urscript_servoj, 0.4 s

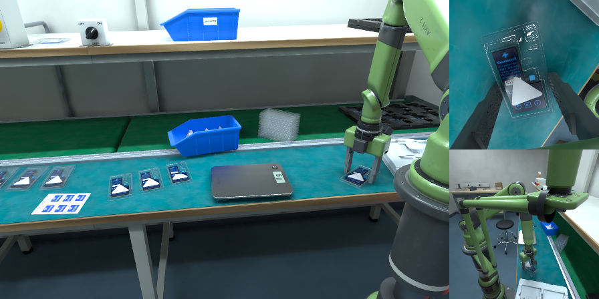R joints 52 52 122 -2 6 46, 202 -261 9, 0 0 -100, -99 16 0, 66. Camera 23 581 490, 57 -69 -45, -78 -63 -2
servoj([0.9108, 0.9123, 2.1363, -0.0422, 0.1096, 0.8115])
rq_move(94)

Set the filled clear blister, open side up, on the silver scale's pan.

servoj([0.8578, 0.7996, 2.1720, -0.0590, 0.1978, 0.8000])
rq_move(98)
